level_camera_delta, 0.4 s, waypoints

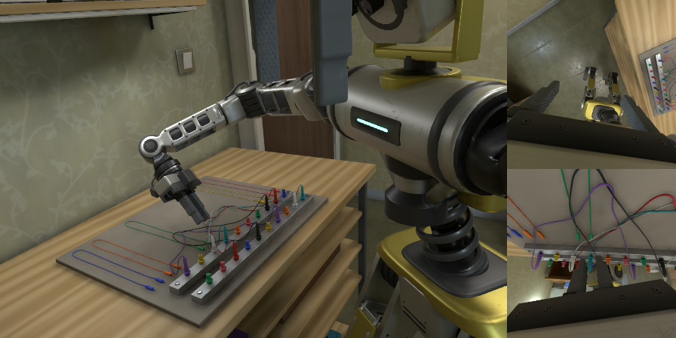R -167 431 837, 53 73 -42, 41 22 89, 17. L 27 44 308, 0 100 0, -29 0 96, 110. Base. Camera 1312, -3 36 93, 100 10 0

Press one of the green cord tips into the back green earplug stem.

R489523499520519487500 L500500500
